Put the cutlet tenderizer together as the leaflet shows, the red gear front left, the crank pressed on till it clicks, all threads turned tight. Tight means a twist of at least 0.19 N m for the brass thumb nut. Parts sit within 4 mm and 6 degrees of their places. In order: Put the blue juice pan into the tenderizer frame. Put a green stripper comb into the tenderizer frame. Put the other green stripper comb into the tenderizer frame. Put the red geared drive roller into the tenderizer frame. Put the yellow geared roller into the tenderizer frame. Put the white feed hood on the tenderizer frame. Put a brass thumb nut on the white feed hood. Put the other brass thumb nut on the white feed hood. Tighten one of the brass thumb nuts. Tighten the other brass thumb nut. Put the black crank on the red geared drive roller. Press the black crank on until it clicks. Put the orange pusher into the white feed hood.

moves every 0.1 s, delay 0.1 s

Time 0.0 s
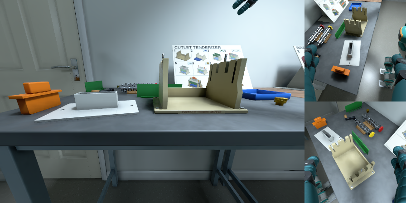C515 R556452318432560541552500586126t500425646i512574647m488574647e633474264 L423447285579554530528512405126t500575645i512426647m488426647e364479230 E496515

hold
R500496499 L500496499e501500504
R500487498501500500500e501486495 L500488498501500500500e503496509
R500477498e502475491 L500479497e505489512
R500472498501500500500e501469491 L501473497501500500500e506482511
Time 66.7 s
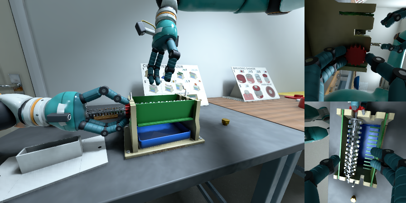C514 R508500325491597478452515586054t500464645i512535647m488535646e589448327 L484521310596509527509400502033t500526645i512476647m488477647e440527222 E454514

R477500514501470501500 Lt500506500i500492500m500492500
R477499514501470501500 Lt500507500i500493500m500492500
R478500513502469501500 L499500500t500507500
R478500513502469502500 L490499497t500503500
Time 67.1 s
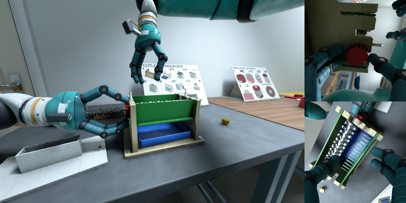C514 R498500331500598478419513557055t500463645i512535647m488535646e573450333 L485522310596510527510401503047t500533645i512468647m488469647e440527222 E454514

R478500512501470502500 L479496494
R479500512501470501500e469502503 L472492491500499502500t500499500
R479500512501469501500e470501501 L470485488501499504500
R479500512501469502500e471502500 L470474485501498507500
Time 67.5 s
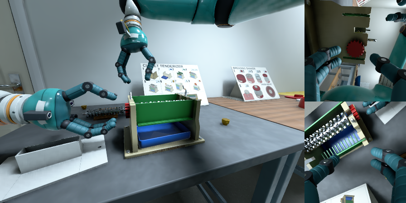C514 R489499336508598482402510515055t500463645i512535647m488535646e559452335 L475519307595512528512401503050t500535645i512467647m488467647e436526220 E454514

R480501512501470502500 L471465482501496510500
R480501512501470502500 L471461480501496512500e473487487
R480501511500469502500 L471460480502496513500
R480501511500469502500 L470462479502495514500
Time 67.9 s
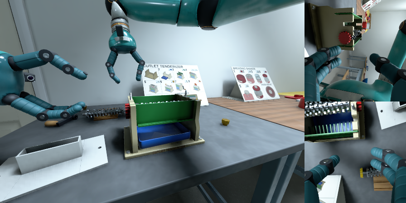C514 R480500341512598487405508470055t500463645i512535647m488535646e547454335 L463505300591526533527404502050t500534645i512467647m488467647e425522214 E454514

R480501512500469502500 L468466476502494516500
R480503512500469502500 L464472474503493518500
R480505511500469502500e477501494 L462477472503493520500
R480507511499470502500e477501493 L461483471503493521500
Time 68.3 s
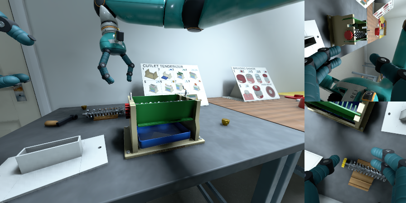C514 R472501347515599493428506431055t500463645i512535647m488535646e536455333 L448492289578546543550414502050t500534645i512467647m488467647e412512207 E454514

R480508512499470502500e477503493 L460487470504492522500e478482472
R479513513499469501500e476507493 L459493470504491522500
R478516513499469501500e476508491 L459497470504491522500
R478520513499469501500 L459497470505491523500
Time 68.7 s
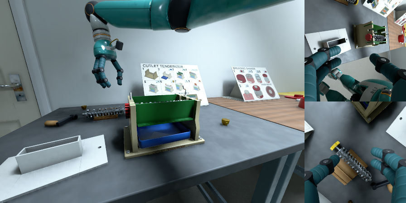C514 R463505352515599498465503406055t500463645i512535647m488535646e525457330 L430487277553565555575434506050t500534645i512467647m488467647e402503195 E454514

R478525513499469502500 L459498469505491523500
R477532513499470501500 L459501469505491522500
R478532514499471501500 L458500469505492522500
R481527511500476501500 L458500469505492521500e499500459
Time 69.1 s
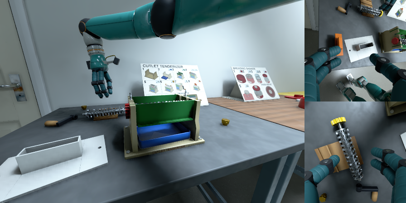C514 R453517358514599502510501400055t500463645i512535647m488535646e514463325 L411487264521573565592462513050t500534645i512467647m488467647e397499177 E454514

R486519508500483501500 L459500470506492520500e503504460
R493510504500491500500 L461500471506492519500e506505460
R498503502 L463500472505492518500e508505462
L470501477504494514500
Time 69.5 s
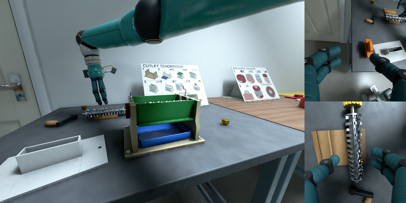C514 R448524361513599504530500405055t500463645i512535647m488535646e504468319 L393487251491569572597489522050t500534645i512467647m488467647e398500159 E454514

L478501484503496510500
L488500492501497506500
L496500498500499502500
L500501500
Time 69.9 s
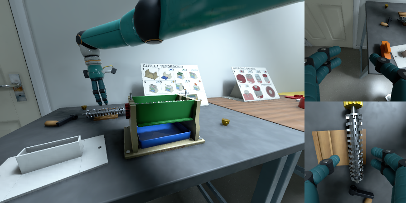C514 R448524361513599505530500405055t500463645i512535647m488535646e504468318 L385487245479564574596501527050t500534645i512467647m488467647e401502149 E454514

L500501500
R500501500
R501509500
R503518500
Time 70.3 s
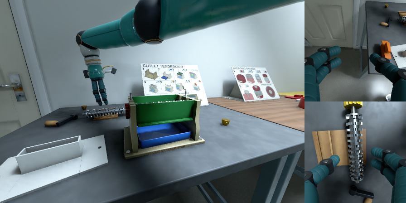C514 R448524361513599505530501405055t500463645i512535647m488535646e504468319 L385487245479564574596500527050t500534645i512467647m488467647e401502149 E454514

R504523501
R504523502
R503519501
R502514500
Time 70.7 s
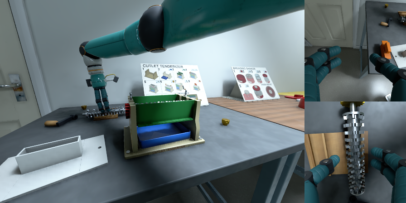C514 R450534362513599505530500405055t500463645i512535647m488535646e506473320 L385487245479564574596500527050t500534645i512467647m488467647e401502149 E454514

R501508500
hold
hold
Rt500504500i500496500m500496500
Rt500505500i500495500m500495500
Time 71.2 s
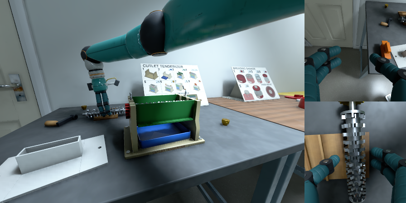C514 R450537362513599505530500405055t500464645i512535647m488535646e507475321 L385487245479564574596500527050t500534645i512467647m488467647e401502149 E454514

Rt500505500i500495500m500495500
Rt500505500i500495500m500495500
Rt500505500i500495500m500495500
Rt500505500i500495500m500495500
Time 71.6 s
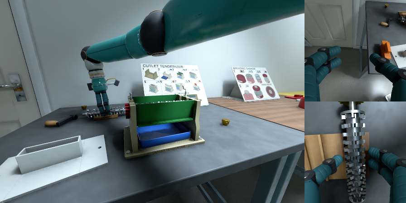C514 R450537362513599505530500405043t500470645i512529647m488529647e507475321 L385487245479564574596500527050t500534645i512467647m488467647e401502149 E454514

Rt500505500i500495500m500495500
Rt500505500i500495500m500495500
Rt500499500i500495500m500495500
Rt500507498i500494499m500495499
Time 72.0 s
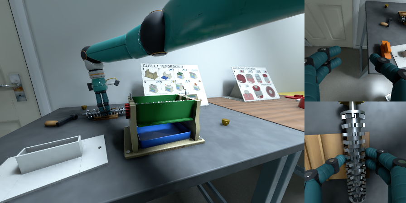C514 R450537362513599505530500405034t500474646i512525647m488525647e507475321 L385487245479564574596500527050t500534645i512467647m488467647e401502149 E454514

Rt500523491i500483494m500484494
Rt500536482i500474489m500474489
R500499500t500538479i500470486m500471487
R500496500t500538480m500470488
R500491500m500470487
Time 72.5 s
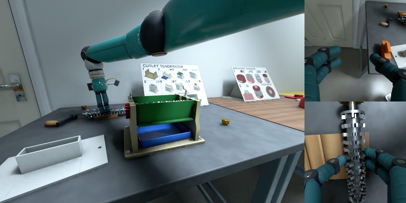C514 R450537362513599505530500405030t500476644i512523647m488523646e507475321 L385487245479565574596500527050t500534645i512467647m488467647e401502149 E454514

R500485500
R500482500i500470486
R500480500
R499481500
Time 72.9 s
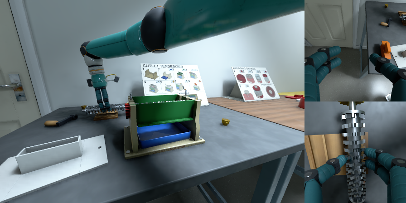C514 R451532362513599505530500405030t500476644i512523646m488523646e507472321 L385487245479564574596500527050t500534645i512467647m488467647e401502149 E454514

R500488500
hold
hold
hold
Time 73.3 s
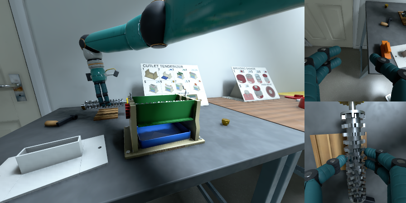C514 R450527362513599505530500405030t500476644i512523646m488523646e507470321 L385487245479565574596500527050t500534645i512467647m488467647e401502149 E454514

R501488499499502500500
R502475498499505500500
R505462496500510500500e505477502
R509454495500515500500
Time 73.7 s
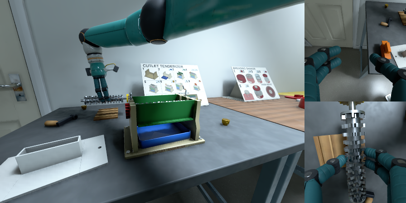C514 R451520361513599503525500403030t500476644i512523646m488523646e507467321 L385487245479564574596500527050t500534645i512467647m488467647e401502149 E454514

R512448494499519500500
R513450493498523499500
R515459491498526499500
R517468490498529500500 L501500501500500499500i500501500
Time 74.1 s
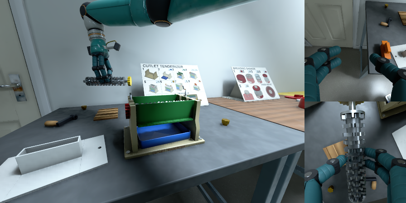C514 R456499358513599497495498400030t500476644i512523646m488523646e511457322 L385487245479564574596500527050t500534645i512467647m488467647e401502149 E454514

R520478490498530500500 L509502508499501496500
R520483490499531500500e531488513 L518504516497504491500
R520489489498531500500e534487512 L526507524496506486500
R519492489498530501500e536491511 L533509529495507483500
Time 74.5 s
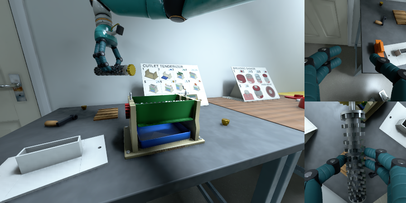C514 R464490354510599490452496412030t500476644i512523646m488523646e522451327 L390489250488568572597492523050t500534645i512468647m488467647e400501153 E454514

R519496489498530501500 L537510533494508481500
R520497489498531501500 L538510534494508480500e499505543
R520498489499531501500 L539510534495508479500e503508543
R520498489499531501500 L539511534495509479500e506509541
